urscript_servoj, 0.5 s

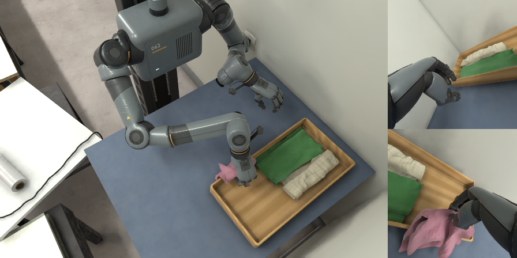R joints 51 19 -47 90 27 -97 68, 611 -3 904, -20 4 -98, 96 -19 -20, 0, tips 15 45 121, 25 59 125, 6 60 125, -13 53 121. L joints -3 33 -32 141 -27 -100 66, 450 244 944, 27 17 -95, -79 -53 -32, 29, tips 16 -24 124, 26 -70 125, 6 -70 125, -15 -70 121. Torso joints 630. Base. Camera 863 -362 1938, -43 26 -87, 54 84 -1
servoj([0.8828, 0.3262, -0.8187, 1.5654, 0.4715, -1.6988, 1.1912]) # right
rq_move(255) # right
set_thumb([0.015, 0.045, 0.121]) # right
set_index([0.025, 0.059, 0.125]) # right
set_middle([0.006, 0.060, 0.125]) # right
set_ring([-0.013, 0.053, 0.121]) # right
servoj([-0.0440, 0.5771, -0.5560, 2.4544, -0.4666, -1.7446, 1.1439]) # left
rq_move(178) # left
set_thumb([0.016, -0.024, 0.124]) # left
set_index([0.026, -0.070, 0.125]) # left
set_middle([0.006, -0.070, 0.125]) # left
set_ring([-0.015, -0.070, 0.121]) # left
set_torso([0.630])
set_base([0.000, 0.000, 0.0000])

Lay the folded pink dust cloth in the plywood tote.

servoj([0.8788, 0.3418, -0.8224, 1.5522, 0.5012, -1.6302, 1.0976]) # right
set_thumb([0.021, 0.067, 0.109]) # right
set_index([0.023, 0.041, 0.117]) # right
set_middle([0.006, 0.050, 0.120]) # right
set_ring([-0.013, 0.054, 0.121]) # right
set_thumb([0.017, -0.025, 0.124]) # left
set_base([0.000, 0.000, -0.0002])
